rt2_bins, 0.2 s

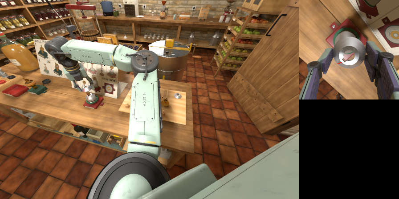R 804 154 154, 18 4 -98, 18 -98 -1, 56. Base. Head -22 48. Camera 229 -30 556, 62 -25 -74, -38 -93 0

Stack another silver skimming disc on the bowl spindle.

0 131 135 126 129 130 126 148 128 128 128 128 128
